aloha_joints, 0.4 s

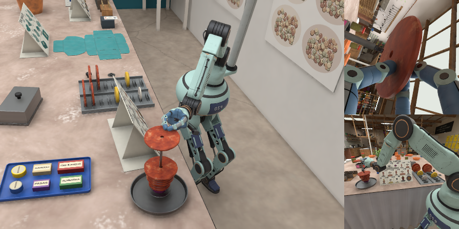R joints 54 41 98 8 -61 3, 399 -648 304, 49 -86 13, -7 11 99, 5, tips 0 -16 146, 7 5 144, -5 5 146. Torso joints 238. Base. Camera 1196 -1258 1060, -65 51 -56, 58 81 6
[0.949, 0.708, 1.702, 0.144, -1.059, 0.051, 0.04, 0.000, -0.016, 0.146, 0.007, 0.005, 0.144, -0.005, 0.005, 0.146, 0.238, 0.000, 0.000, 0.000]

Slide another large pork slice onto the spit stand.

[0.950, 0.736, 1.693, 0.137, -1.114, 0.058, 0.00, 0.000, -0.007, 0.142, 0.001, 0.001, 0.140, 0.004, -0.002, 0.139, 0.238, 0.000, 0.000, 0.000]
